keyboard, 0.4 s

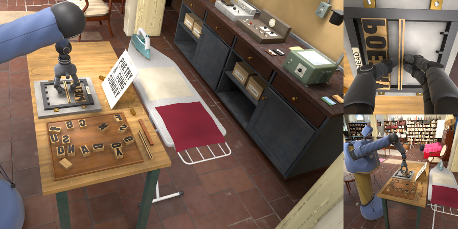R -406 1005 1263, 0 100 -1, -93 0 -36, 15, tips 0 -19 176, 15 19 178, -15 19 178. Base. Camera 1917, 12 64 76, 98 -18 0

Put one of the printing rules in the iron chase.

> a1 r16 z3 thumb 0 -1 0 index 0 1 0
